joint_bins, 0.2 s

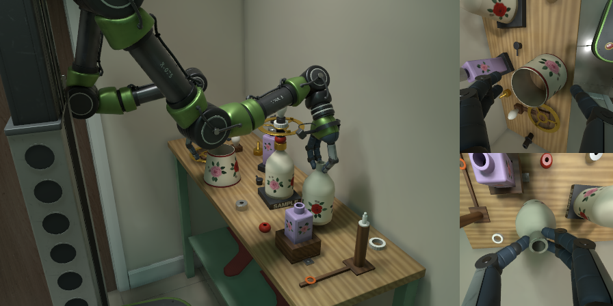R joints -19 24 78 -39 -104 -92, 597 -106 200, -1 3 -100, -21 98 3, 16, tips 0 -17 144, 12 16 146, -12 17 146. L joints 0 -24 124 0 -111 0, 350 221 151, 48 0 -88, -88 0 -48, 106, tips 0 63 146, 12 -61 147, -12 -61 147. Torso joints 717. Base. Camera 90 -1108 792, 21 87 -44, 97 -25 -3

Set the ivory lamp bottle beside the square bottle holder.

128 127 122 131 135 132 3 128 128 128 128 128 128 128 128 128 128 128 128 128 128 128 217 128 128 128 128 128 128 128 128 128 128 128 128 128
